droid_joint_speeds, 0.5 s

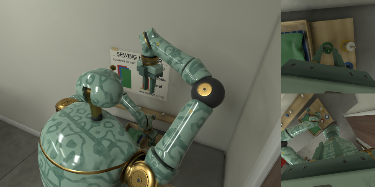R joints 146 14 -87 89 -88 130 -137, 316 -18 1354, 0 0 -100, -13 -99 0, 30. L joints 91 20 -117 104 76 -76 117, 468 71 869, 35 0 -94, -3 -100 -1, 34. Torso joints 358. Base. Camera -196 -446 1749, 62 58 -53, 68 -73 1

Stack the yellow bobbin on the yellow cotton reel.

[0.00, 0.00, 0.00, 0.00, 0.00, 0.00, 0.00, 0.73, 0.03, 0.01, 0.01, 0.03, 0.04, -0.02, 0.00, 0.69, 0.000, 0.000, 0.000, 0.000]
